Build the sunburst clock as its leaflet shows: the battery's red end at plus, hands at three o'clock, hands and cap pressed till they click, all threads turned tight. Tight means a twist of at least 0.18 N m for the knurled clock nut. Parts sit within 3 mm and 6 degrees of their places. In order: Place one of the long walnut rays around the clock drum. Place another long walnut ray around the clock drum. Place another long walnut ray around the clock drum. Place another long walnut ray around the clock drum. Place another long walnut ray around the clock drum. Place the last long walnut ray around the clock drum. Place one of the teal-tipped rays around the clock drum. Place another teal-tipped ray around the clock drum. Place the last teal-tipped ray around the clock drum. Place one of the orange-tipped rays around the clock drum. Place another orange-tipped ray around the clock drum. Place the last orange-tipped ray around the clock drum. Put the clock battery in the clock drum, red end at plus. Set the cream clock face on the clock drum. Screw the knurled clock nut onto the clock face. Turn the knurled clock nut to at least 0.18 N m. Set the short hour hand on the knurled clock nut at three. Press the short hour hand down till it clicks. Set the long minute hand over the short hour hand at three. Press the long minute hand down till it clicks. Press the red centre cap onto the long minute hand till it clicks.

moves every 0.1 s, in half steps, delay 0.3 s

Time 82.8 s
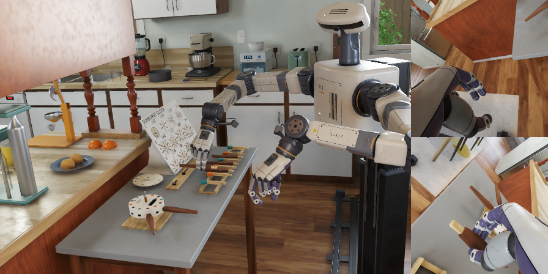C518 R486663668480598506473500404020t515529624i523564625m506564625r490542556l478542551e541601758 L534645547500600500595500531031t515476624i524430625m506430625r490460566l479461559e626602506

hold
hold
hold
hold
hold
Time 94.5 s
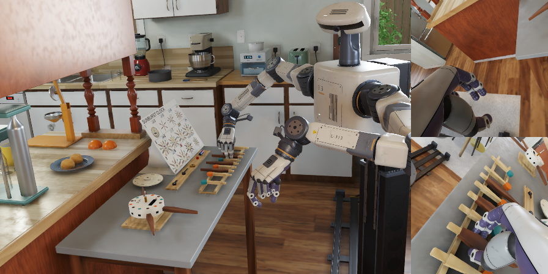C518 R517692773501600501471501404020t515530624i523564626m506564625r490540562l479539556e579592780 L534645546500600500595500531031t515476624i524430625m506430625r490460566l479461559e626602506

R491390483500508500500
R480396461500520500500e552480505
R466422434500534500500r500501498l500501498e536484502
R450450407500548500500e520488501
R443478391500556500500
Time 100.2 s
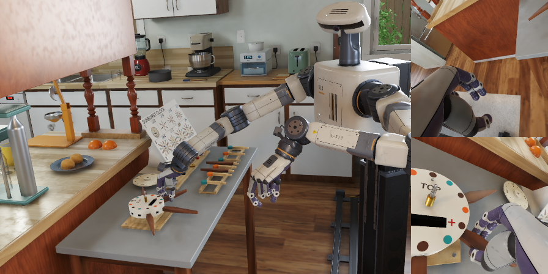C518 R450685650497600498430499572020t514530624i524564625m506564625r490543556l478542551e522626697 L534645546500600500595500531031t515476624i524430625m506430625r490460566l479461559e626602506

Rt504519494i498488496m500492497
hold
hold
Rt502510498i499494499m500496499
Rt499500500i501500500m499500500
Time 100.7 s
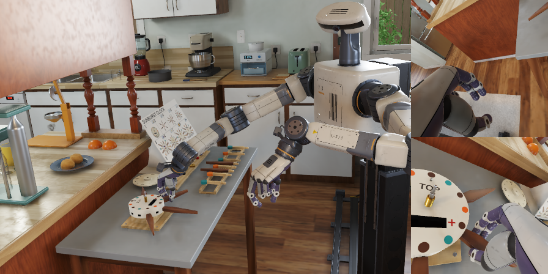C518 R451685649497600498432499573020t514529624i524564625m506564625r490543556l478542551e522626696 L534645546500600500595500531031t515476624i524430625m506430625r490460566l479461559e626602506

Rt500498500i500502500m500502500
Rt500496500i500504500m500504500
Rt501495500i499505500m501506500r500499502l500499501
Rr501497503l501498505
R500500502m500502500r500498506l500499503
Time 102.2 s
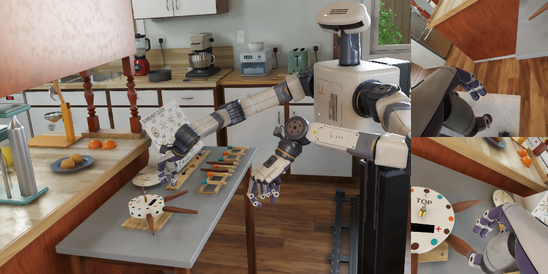C518 R458662653497600498419499559033t515523625i523570626m506571626r490540565l478539560e520618710 L534645546500600500595500531031t515476624i524430625m506430625r490460566l479461559e626602505

R604460562502424498500e563468644
R602462560502424498500e574462636
R598462556502426498500
R583468547502436498500
R562476534502454498500
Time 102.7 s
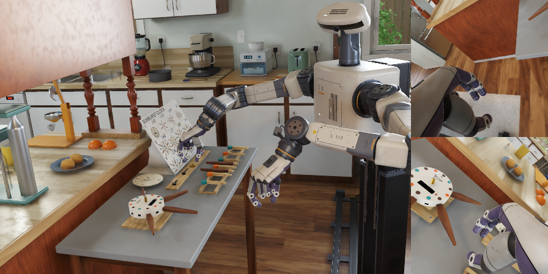C518 R482649669498600499400498499033t515523625i523570626m506571626r490540566l479539560e532610746 L534645546500600500595500531031t515476624i524430625m506430625r490460566l479461559e626602506

R537488520500472498500
R514496507
R502500502500496498500
hold
hold
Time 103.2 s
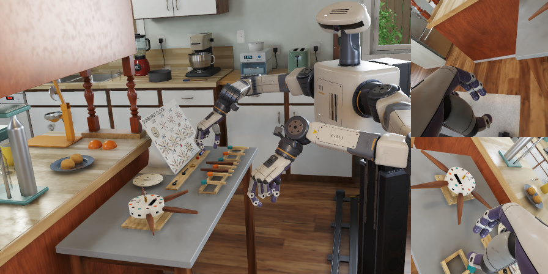C518 R494645675499600500405499470033t515523625i523570626m506571626r490540566l479539560e546604762 L534645546500600500595500531031t515476624i524430625m506430625r490460566l479461559e626602506

hold
B500500497
B501502490
B503504483
B504505476
B504507469
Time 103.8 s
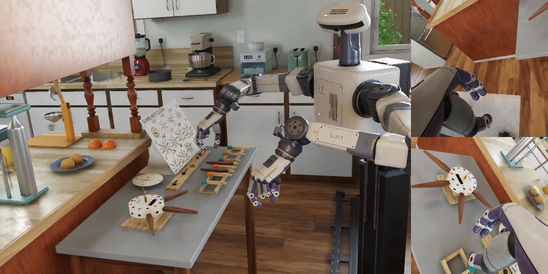C518 R494645676499600500405499470033t515523625i523570626m506571626r490540566l479539560e547604762 L534645547500600500595500530031t515476624i524430625m506430625r490460566l479461559e625602505

B505509462
B507511456
B507512450
B507514444
B508517438
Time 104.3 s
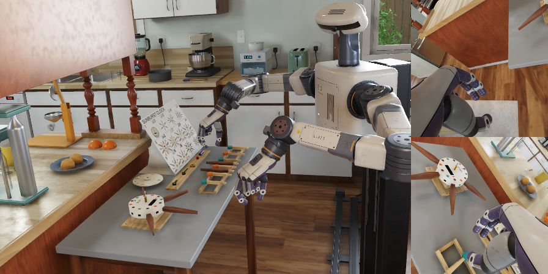C518 R497645689499600500402499482033t515523625i523570626m506571626r490540566l479539560e560604767 L520645555500600500598500518031t515476624i524430625m506430625r490460566l479461559e606602503

B508519433
B507521430
B507523426
B507526421
B505527419
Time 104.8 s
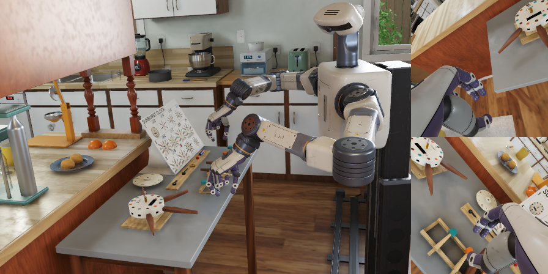C518 R506645707499600500400499503033t515523625i523570626m506571626r490540566l479539560e587604771 L502645572500600500600500498031t515476624i524430625m506430625r490460566l479461559e572602503

B503528417
B502529415
B500531413
B498531414
B496531413
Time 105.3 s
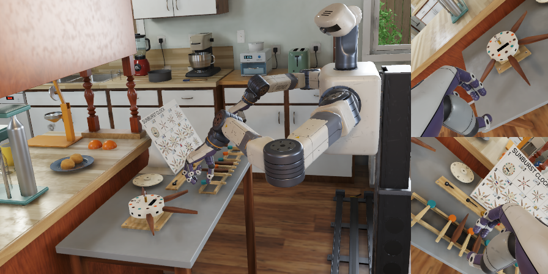C518 R528645726499600500405499532033t515523625i523570626m506571626r490540566l479539560e626604763 L484645598500600500595500469031t515476624i524430625m506430625r490460566l479461559e531602512

B494529415
B493529414
B491527417
B489525419
B489523422
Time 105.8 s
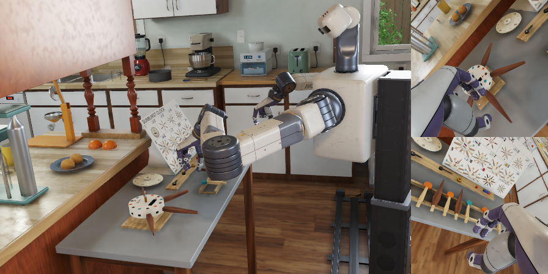C518 R565645735499600500422499562033t515523625i523570626m506571626r490540566l479539560e665604740 L480645631500600500578500438031t515476624i524430625m506430625r490460566l479461559e497602531

B489521426
B488519430
B488517434
B489515439
B489512445
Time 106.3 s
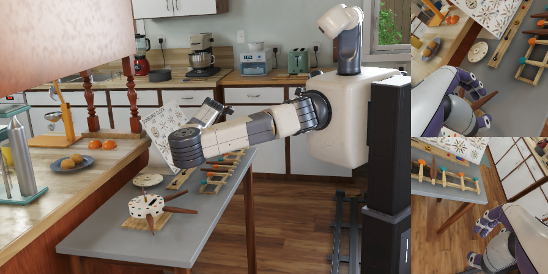C518 R600645733500600500443499582033t515523625i523570626m506571626r490540566l479539560e698604709 L489645656500600500558500418031t515476624i524430625m506430625r490460566l479461559e477602556

B490510449
B492509456
B492507462
B493505470
B495504476
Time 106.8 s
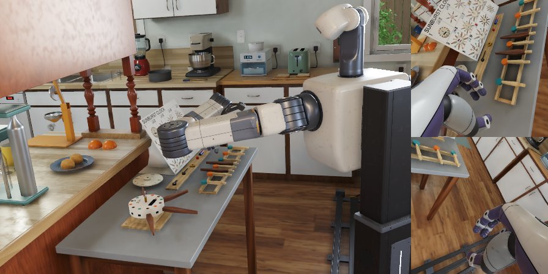C518 R624645726500600501459499591033t515523625i523570626m506571626r490540566l479539560e717604683 L501645671500600500542500409031t515476624i524430625m506430625r490460566l479461559e470602576

B497503483
B498502490
hold
hold
hold
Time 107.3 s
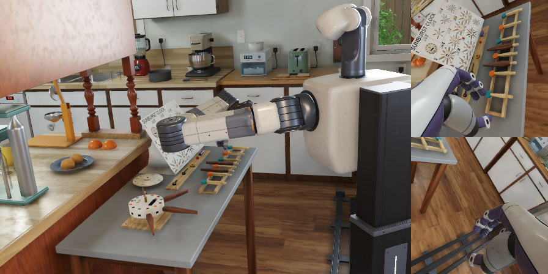C518 R636645721500600501468499595033t515523625i523570626m506571626r490540566l479539560e724604671 L508645678500600500533500406031t515476624i524430625m506430625r490460566l479461559e469602585

hold
L501500520498504502500
L503500542498510506500
L507500574497518510500
L508502598497524514500
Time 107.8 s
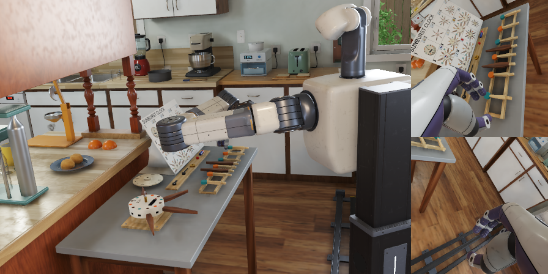C518 R636645721500600501468499595033t515523625i523570626m506571626r490540566l479539560e724604671 L508645679499600500532500405031t515476624i524430625m506430625r490460566l479461559e470602586

L509502616497528516500
L510500624499530518500e534504604
L510498624499530520500e540498602
L509498622501530520500e546496597
L510500624501530520500e554494597
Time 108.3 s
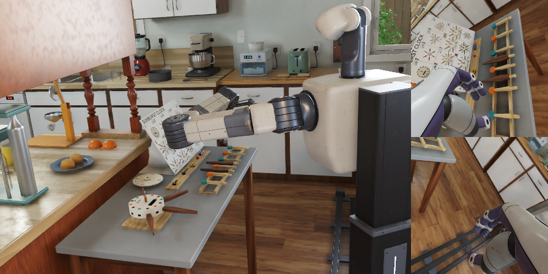C518 R636645721500600500468500595033t515523625i523570626m506571626r490540566l479539560e724604671 L509645704487599498511499401031t515476624i524430625m506430625r490460566l479461559e475606609

L507504622503530520500
L509510620505530518500
L509522616505528518500
L506548598505524516500
L504574572505518512500
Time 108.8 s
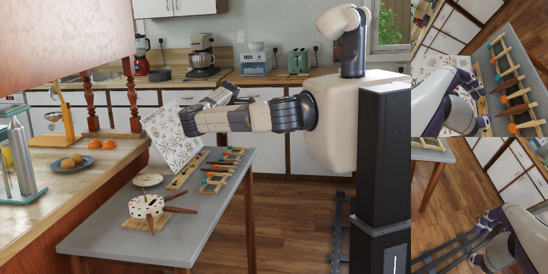C518 R636645721500600501468499595033t515523625i523570626m506571626r490540566l479539560e724604671 L510645732472596503488499401031t515476624i524430625m506430625r490460566l479461559e489605633

L500598540504510506500
L499608518
L498610504502502502500e522544503
L500602500
L502578500
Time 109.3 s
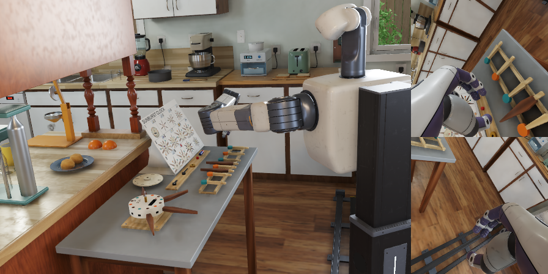C518 R636645721500600500468500595033t515523625i523570626m506571626r490540566l479539560e724604671 L511662751464593509472499404032t515476624i524430625m506430625r490460566l479461559e502613644

L500558498
L500528500
hold
hold
hold
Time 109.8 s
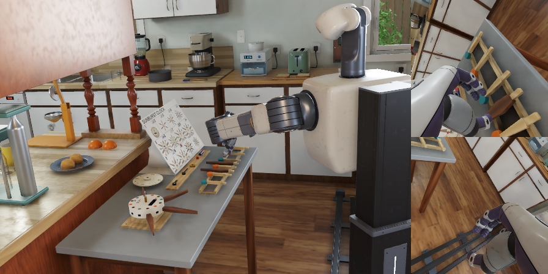C518 R636645721500600500468500595033t515523625i523570626m506571626r490540566l479539560e724603671 L511683751464593510472500404032t515476624i524430625m506430625r490460566l479461559e507620644

hold
hold
L498500498
hold
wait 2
L500512500
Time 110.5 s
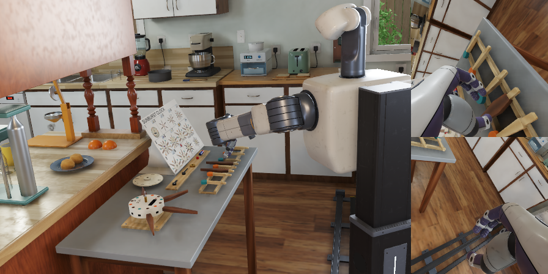C518 R636645721500600500468500595033t515523625i523570626m506571626r490540566l479539560e724603671 L511683751464593510472500404032t515476624i524430625m506430625r490460566l479461559e507620644

L498524500500502498500
L496534498
L496534498500502500500
L500532500
L502526500
L500514500
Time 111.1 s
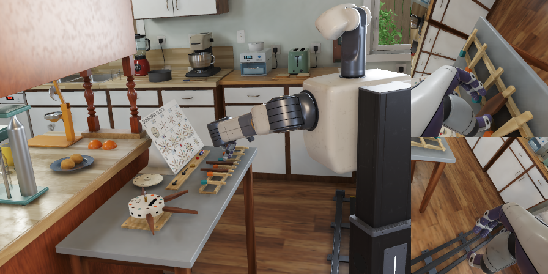C518 R636645721500600500468500595033t515523625i523570626m506571626r490540566l479539560e724603671 L511688751465593511471500404032t515476624i524430625m506430625r490460566l479461559e508623644

hold
L498502500
hold
hold
Lt500495500i500504500m500505500
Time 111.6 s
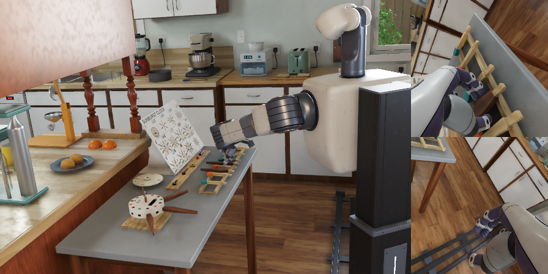C518 R636645721500600501468499595033t515523625i523570626m506571626r490540566l479539560e724603671 L511692751464593511470500404031t515476624i524430625m506430625r490460566l479461559e510624644

hold
Li500504500m500505500
Lt500496500i500505500m500505500
Lt500501500m500501500
Lt501494499i499502500m500503499r500500499
Lt501486496i499504498m500505497r500500497l500499498
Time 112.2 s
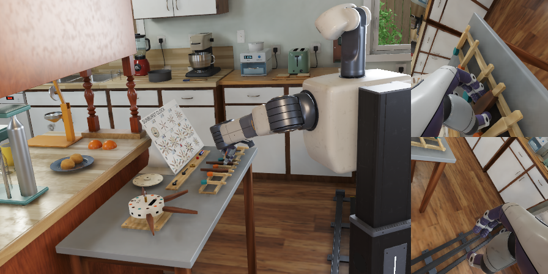C518 R636645721500600500468500595033t515523625i523570626m506571626r490540566l479539560e724603671 L511692751464593511470500404023t515473624i524434625m506435626r490460566l479461559e510624645

Lt502480494i498506498m499508497l501500497
L500488500i499507497m499508496r500500497
L500468500i499509498m499510497r500500497l501500498
L498436500r500500497l500500498
L498406498t501483495r500500497l500500498e461456492
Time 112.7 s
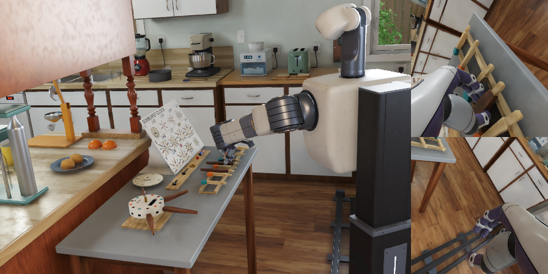C518 R636645721500600500468500595033t515523625i523570626m506571626r490540566l479539560e724603671 L511691751464593511470500404020t515470624i523435625m506436625r490460563l479461557e510624644

L487390487m500509496r500500497l500500498e449450483
L468394470e438450470
L445420447r500499497l500499498e429462448
L424450429
L411478415
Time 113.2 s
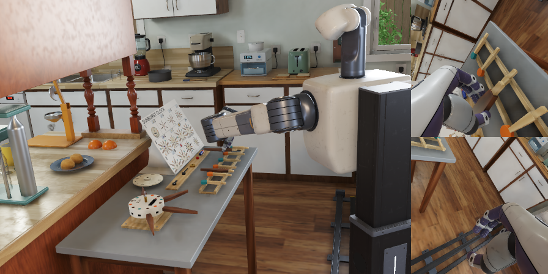C518 R636645721500600500468500595033t515523625i523570626m506571626r490540566l479539560e724604671 L508669748464593511470500404020t515471624i524436625m506436625r491460559l479461554e499614640

L404494410r499499499l500499499
L404500410
L406502410
L406500410500500498500r500498499l500499499e452480407
L404502408
